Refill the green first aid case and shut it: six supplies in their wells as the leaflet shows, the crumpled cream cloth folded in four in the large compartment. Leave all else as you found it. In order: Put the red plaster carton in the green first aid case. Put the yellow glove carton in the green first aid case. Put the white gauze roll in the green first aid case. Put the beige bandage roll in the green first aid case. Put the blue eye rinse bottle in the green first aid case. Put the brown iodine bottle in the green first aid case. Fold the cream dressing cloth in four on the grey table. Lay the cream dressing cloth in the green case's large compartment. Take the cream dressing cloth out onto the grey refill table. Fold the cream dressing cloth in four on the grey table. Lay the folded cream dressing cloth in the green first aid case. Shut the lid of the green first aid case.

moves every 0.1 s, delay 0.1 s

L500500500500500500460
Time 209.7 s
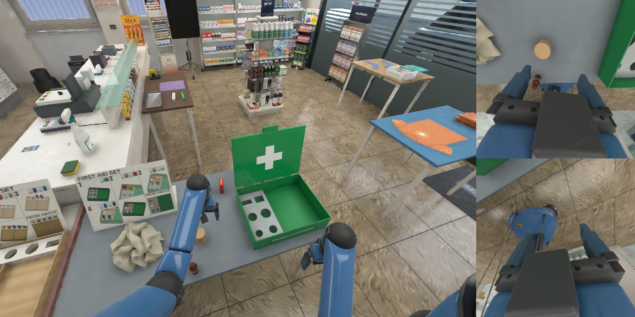C543 R569695314500600500600500508094e548661241 L461694360500600500600500508094e449650282

R507500502501501500500 L498504497502501500500
R517500504502502500500 L496510492506503500500
R527500507504504500500 L493517486511505500500
R536501510505505500500 L490521482514507500500
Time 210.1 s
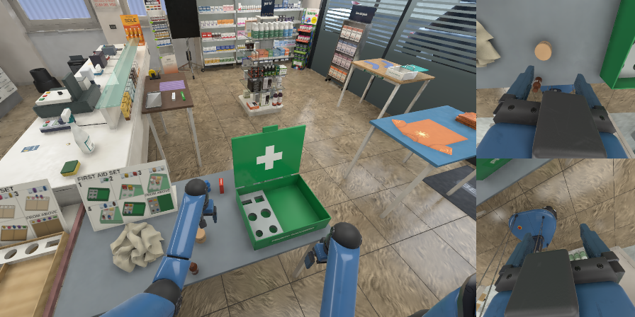C543 R574695315500600503600500506094e548661242 L460697357500600506600500505075e448653278

R541501511506506500500 L490523480515508500500
R542500511506506499500 L490523481515507500500
R541501511505506499500 L492519484512506500500
R539501511505505499500 L494513488509505500500
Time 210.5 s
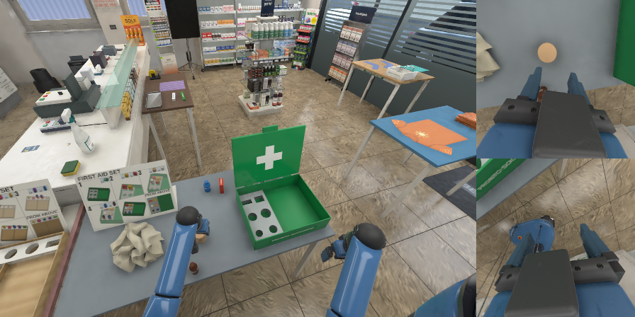C543 R592695320500599511600500497094e550662249 L455707349502596527600500494054e445660257

R533500510505504500500 L496508493506503500500
R524500507504504500500
R514500504
L500500500
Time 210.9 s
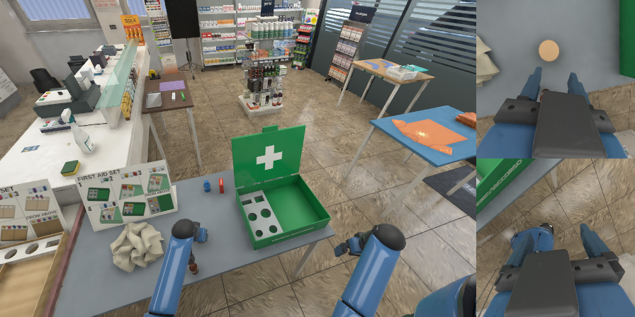C543 R604696324501598517600501491094e555661254 L454710347503594534600500490054e443661247

R500500500500500499500
hold
hold
hold
